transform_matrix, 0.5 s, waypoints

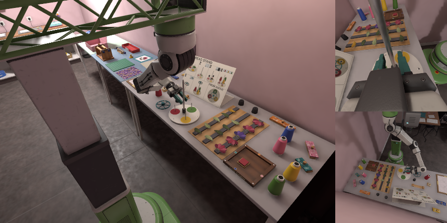R 567 272 124, 7 -90 -42, -100 -8 0, 36. Base. Camera -71 -559 851, 41 68 -61, 82 -57 -8
matrix: 0.037 -0.996 0.075 0.567 -0.419 -0.084 -0.904 0.272 0.907 0.002 -0.421 0.124; gripper: 0.036
base: 0.000 0.000 0.000

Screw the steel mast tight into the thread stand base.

matrix: 0.060 -0.996 0.060 0.566 -0.705 -0.085 -0.704 0.270 0.707 0.000 -0.707 0.239
